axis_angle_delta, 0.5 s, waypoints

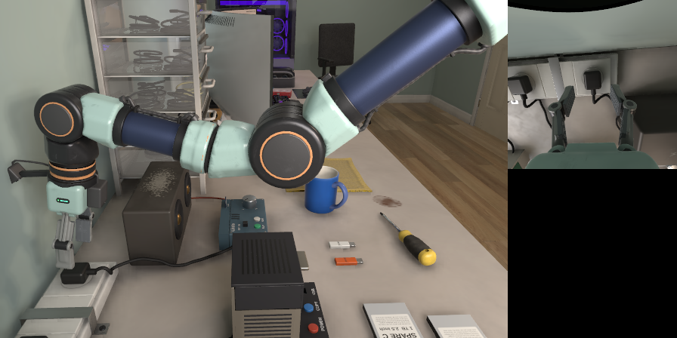R 153 582 101, 3 17 -99, 99 -14 1, 61. Base. Camera -413 362 477, 91 -13 -40, -14 -99 0

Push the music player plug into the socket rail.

position: -1.2 -5.0 5.8; rotation: 0.95 -0.19 -0.25 27.3; gripper: 7.2
base: 0.0 0.0 0.0
